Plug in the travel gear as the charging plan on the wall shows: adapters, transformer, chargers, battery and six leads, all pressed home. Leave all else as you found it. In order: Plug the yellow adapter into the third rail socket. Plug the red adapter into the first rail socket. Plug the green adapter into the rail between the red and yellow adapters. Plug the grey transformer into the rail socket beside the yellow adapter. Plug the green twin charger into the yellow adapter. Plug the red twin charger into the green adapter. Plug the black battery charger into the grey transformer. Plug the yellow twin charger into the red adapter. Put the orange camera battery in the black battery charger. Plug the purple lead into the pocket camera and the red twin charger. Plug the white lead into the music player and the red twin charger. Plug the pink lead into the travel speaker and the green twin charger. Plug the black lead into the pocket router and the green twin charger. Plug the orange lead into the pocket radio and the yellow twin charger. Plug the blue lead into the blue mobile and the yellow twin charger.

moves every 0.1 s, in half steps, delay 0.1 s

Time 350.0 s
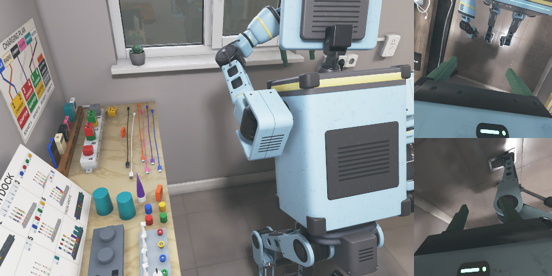C535 R654773485466594497507500400070e681684420 L594599523526593472406517470110e524597515

R498540499e499536502 L500540500498500499500e498542508
R501546498e498538504 L500546500e497548507
R500552500e499540506 L500552500e496552509
R499546502e499538506 L500546500e497546507
R500540500e499536502 L500540500e499540506
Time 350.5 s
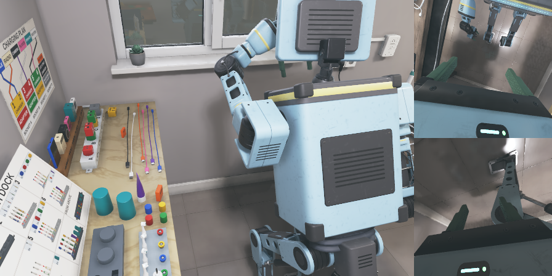C535 R654786485466594497507499400070e681694421 L594611523526592471406517470110e523609517

R500542500e499536502 L500540500e499542506
R500544500e498538504 L500542500e499544506
R500542500e498536504 L500542500e499542506
R500538500e499534502 L500540500e499540506
R500536500e501534503 L500538500e499540506
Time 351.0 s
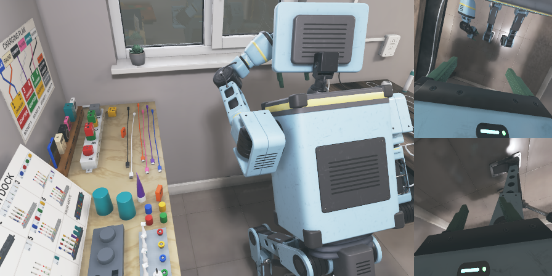C535 R654798484466594497507499400070e681704422 L594623523526592471406517470110e523621519

R500540500e500536504 L500540500e498542508
R500542500e498536504 L500542500e498542508
R500540500e498536504 L499540502e498540508
R500538500e499536502 L499540502e500542509
R500542500e500538504 L500542500e500544509
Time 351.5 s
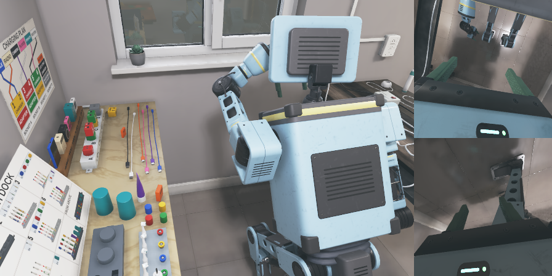C535 R654808484466594497507499400070e681713423 L594633523526592471406517469110e522632521

R500544500e500538504 L500542500e499544511
R500544500e500538504 L500544500e499544511
R500542500e498538504 L500544500e499546511
R500542500e498538504 L500544500e499546511
R499540502e498538504 L500540500e499542511
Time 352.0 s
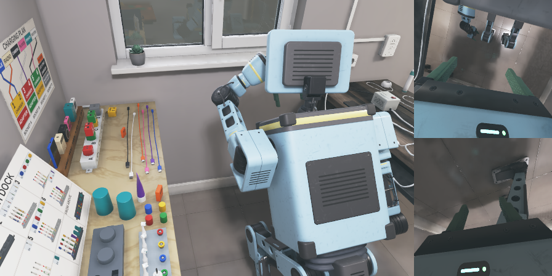C535 R654819484466594497507499400070e680724424 L594645523526592471406517469110e522644524

R499542502e500538504 L500540500e501544512
R500540500e500538504 L499540502e501544512
R500540500e498538504 L499542502e500546513
R500540500e498538504 L498544504498500499500e498546513
R499544502e500538504 L497552510e498554514
